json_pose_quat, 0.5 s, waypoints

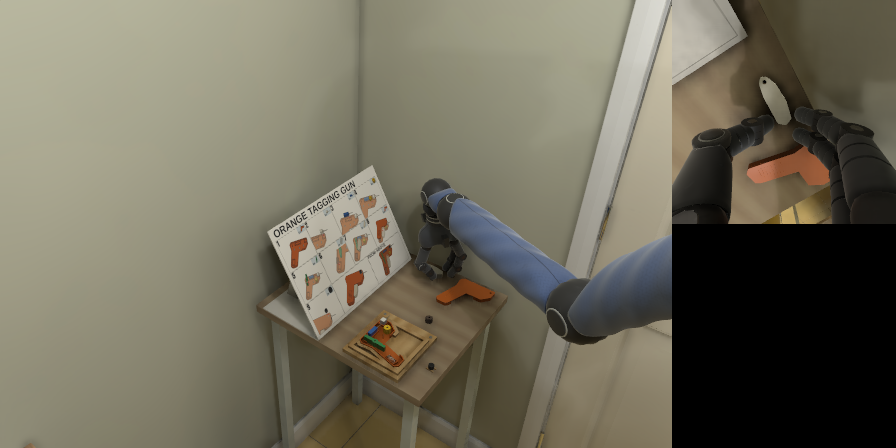R 561 -935 26, -11 -10 -99, -78 -61 15, 25, tips 0 -25 177, 15 23 178, -15 23 178. Base. Camera 372 378 1056, 30 -78 -56, -94 -35 -1
{"arm": {"position": [0.561, -0.935, 0.026], "rotation": [0.070, 0.896, -0.438, -0.028], "gripper": 0.025, "thumb": [0.000, -0.025, 0.177], "index": [0.015, 0.023, 0.178], "middle": [-0.015, 0.023, 0.178]}, "base": [0.000, 0.000, 0.000]}

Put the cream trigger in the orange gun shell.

{"arm": {"position": [0.561, -0.935, 0.025], "rotation": [0.069, 0.896, -0.438, -0.027], "gripper": 0.012, "thumb": [0.000, -0.017, 0.177], "index": [0.015, 0.016, 0.178], "middle": [-0.015, 0.017, 0.178]}}
